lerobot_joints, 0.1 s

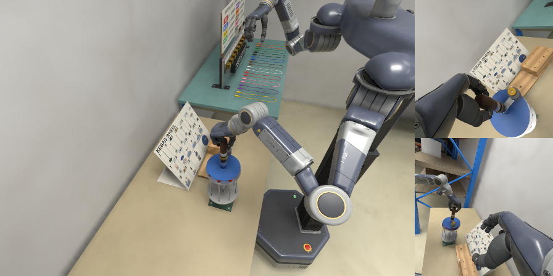R joints 85 67 -34 108 116 -102 -1, 331 -291 1371, 1 42 -91, 79 55 26, 56, tips 15 11 124, 24 82 125, 7 82 126, -10 40 66, -21 39 60. L joints 54 59 -82 111 52 -72 17, 468 123 1130, -1 1 -100, -83 56 1, 24, tips 16 -26 124, 23 -66 125, 6 -66 125, -10 -43 56, -22 -42 51. Torso joints 781. Base. Camera 474 711 1753, 7 -71 -71, -100 -6 -4
{"right_j1.pos": 84.7, "right_j2.pos": 67.1, "right_j3.pos": -34.0, "right_j4.pos": 108.5, "right_j5.pos": 116.3, "right_j6.pos": -101.8, "right_j7.pos": -1.1, "right_grip.pos": 58, "right_thumb_x.pos": 14.8, "right_thumb_y.pos": 11.3, "right_thumb_z.pos": 124.4, "right_index_x.pos": 24.0, "right_index_y.pos": 82.0, "right_index_z.pos": 125.2, "right_middle_x.pos": 6.7, "right_middle_y.pos": 82.5, "right_middle_z.pos": 125.6, "right_ring_x.pos": -9.9, "right_ring_y.pos": 40.1, "right_ring_z.pos": 66.4, "right_little_x.pos": -21.0, "right_little_y.pos": 38.7, "right_little_z.pos": 59.7, "left_j1.pos": 53.9, "left_j2.pos": 58.5, "left_j3.pos": -82.3, "left_j4.pos": 110.6, "left_j5.pos": 51.6, "left_j6.pos": -72.0, "left_j7.pos": 16.5, "left_grip.pos": 25, "left_thumb_x.pos": 16.3, "left_thumb_y.pos": -26.4, "left_thumb_z.pos": 124.1, "left_index_x.pos": 23.4, "left_index_y.pos": -65.9, "left_index_z.pos": 125.3, "left_middle_x.pos": 6.3, "left_middle_y.pos": -65.9, "left_middle_z.pos": 124.8, "left_ring_x.pos": -10.1, "left_ring_y.pos": -43.2, "left_ring_z.pos": 55.6, "left_little_x.pos": -22.1, "left_little_y.pos": -42.1, "left_little_z.pos": 50.5, "t1.pos": 780.8, "forward.pos": 0.0, "left.pos": 0.0, "turn_left.pos": 0.0}

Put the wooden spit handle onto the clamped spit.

{"right_j1.pos": 84.6, "right_j2.pos": 67.2, "right_j3.pos": -34.0, "right_j4.pos": 108.4, "right_j5.pos": 116.3, "right_j6.pos": -101.7, "right_j7.pos": -1.1, "right_grip.pos": 58, "right_thumb_x.pos": 14.7, "right_thumb_y.pos": 11.4, "right_thumb_z.pos": 124.4, "right_index_x.pos": 23.9, "right_index_y.pos": 82.1, "right_index_z.pos": 125.2, "right_middle_x.pos": 6.7, "right_middle_y.pos": 82.5, "right_middle_z.pos": 125.6, "right_ring_x.pos": -10.0, "right_ring_y.pos": 40.3, "right_ring_z.pos": 65.5, "right_little_x.pos": -20.7, "right_little_y.pos": 38.6, "right_little_z.pos": 59.7, "left_j1.pos": 54.6, "left_j2.pos": 61.6, "left_j3.pos": -80.8, "left_j4.pos": 102.0, "left_j5.pos": 73.7, "left_j6.pos": -68.2, "left_j7.pos": -17.3, "left_grip.pos": 10, "left_thumb_x.pos": 15.9, "left_thumb_y.pos": -40.2, "left_thumb_z.pos": 121.2, "left_index_x.pos": 23.0, "left_index_y.pos": -58.4, "left_index_z.pos": 123.5, "left_middle_x.pos": 6.2, "left_middle_y.pos": -59.0, "left_middle_z.pos": 122.6, "left_ring_x.pos": -10.4, "left_ring_y.pos": -42.6, "left_ring_z.pos": 55.8, "left_little_x.pos": -21.5, "left_little_y.pos": -41.7, "left_little_z.pos": 50.7, "t1.pos": 780.5, "forward.pos": -0.1, "left.pos": 0.0, "turn_left.pos": 0.0}
